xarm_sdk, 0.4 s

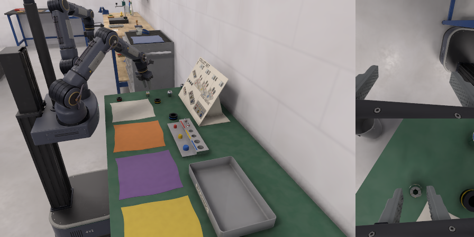R 505 189 934, 20 16 -97, 62 -78 0, 36. L 183 568 1129, 0 0 -100, 0 -100 0, 110. Base. Camera 274 -1348 1596, 24 83 -51, 96 -28 0
right.set_servo_cartesian([505.0, 188.8, 933.9, -179.8, -14.9, 38.5])
right.set_gripper_position(275)
left.set_servo_cartesian([182.6, 568.0, 1129.0, 179.9, 0.1, 0.0])
left.set_gripper_position(850)
base.move(0.0, 0.0, 0.0)

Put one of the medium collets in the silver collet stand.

right.set_servo_cartesian([504.4, 188.0, 927.4, -179.7, -14.9, 38.4])
right.set_gripper_position(336)
left.set_servo_cartesian([182.6, 567.8, 1129.1, 179.9, 0.0, 0.0])
base.move(0.1, 0.1, 0.0)
